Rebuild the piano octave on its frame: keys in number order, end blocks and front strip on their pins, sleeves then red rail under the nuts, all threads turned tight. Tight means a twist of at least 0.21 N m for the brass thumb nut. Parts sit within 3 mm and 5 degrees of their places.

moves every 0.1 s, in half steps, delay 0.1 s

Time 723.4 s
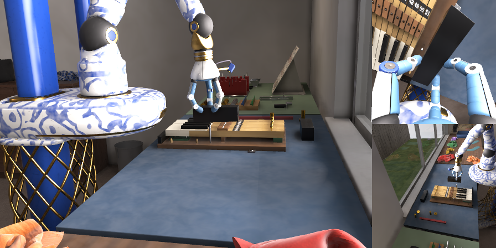C513 R514558547505600501479502402042t500466647i520517645m480517644e469429566

hold
hold
R500498500 B496501500
B486503500
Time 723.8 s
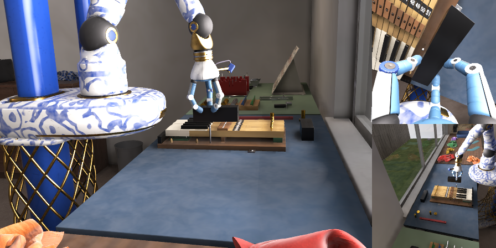C513 R514558547505600502478503402042t500466647i520517645m480517644e469429566

B472506500
B460509501
Ri495491497m504491497 B453510501
B453510501
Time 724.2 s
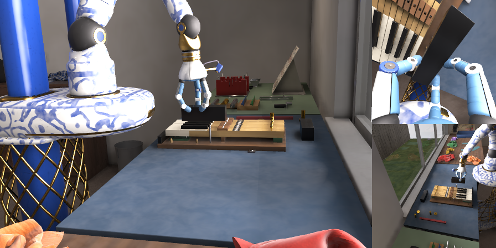C513 R502558553505600502478503402042t500466647i520517645m480517644e459429570

B458509500
B468507500
B482504500
hold
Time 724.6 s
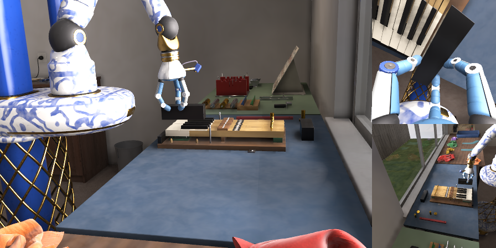C513 R487558560505600502478503402042t500466647i520517645m480516644e443429578

hold
hold
hold
hold
